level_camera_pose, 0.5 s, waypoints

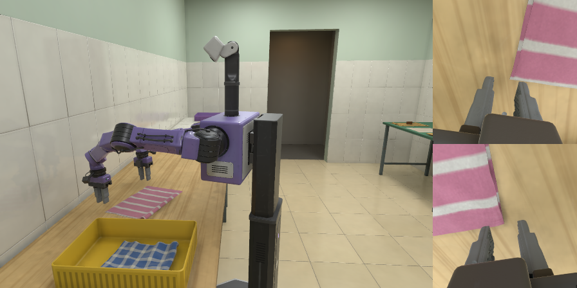R -406 560 1479, 6 100 -3, -92 7 37, 32. L -532 559 1192, 5 100 -2, 92 -5 -38, 28. Base. Camera 616, 0 24 97, 100 1 0
R399640620506600497408507537032 L367640548505600498592495462028 B500500500

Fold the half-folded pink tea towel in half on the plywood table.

R399640620505600498410505543032 L377635551503600500599497484028
